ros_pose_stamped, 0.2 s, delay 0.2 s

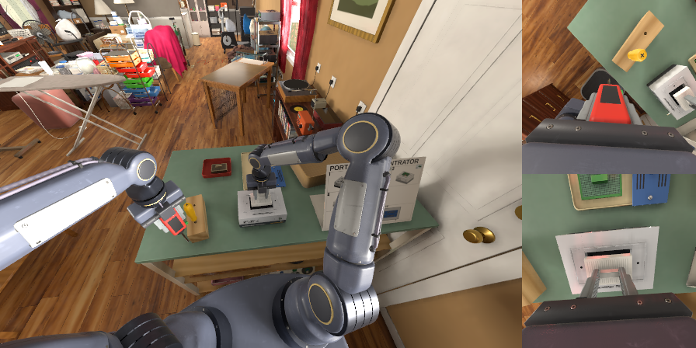R 461 -116 126, 1 0 -100, -12 -99 0, 35. L 331 176 275, 0 0 -100, 57 -82 0, 42. Base. Camera 41 -10 737, 65 -16 -74, -24 -97 0
right_pose: {position: {x: 0.4609, y: -0.1163, z: 0.1259}, orientation: {x: -0.998, y: 0.061, z: -0.003, w: 0.002}}
right_gripper: {position: 0.0349}
left_pose: {position: {x: 0.3307, y: 0.1762, z: 0.2754}, orientation: {x: 0.954, y: 0.301, z: -0.001, w: 0.001}}
left_gripper: {position: 0.0419}
base: {forward: 0.0000, left: 0.0000, turn_left: 0.000}

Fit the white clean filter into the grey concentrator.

right_pose: {position: {x: 0.4622, y: -0.1180, z: 0.1230}, orientation: {x: -0.998, y: 0.062, z: -0.003, w: 0.002}}
right_gripper: {position: 0.0238}
left_pose: {position: {x: 0.3305, y: 0.1761, z: 0.2764}, orientation: {x: 0.954, y: 0.301, z: -0.001, w: 0.001}}
left_gripper: {position: 0.0284}
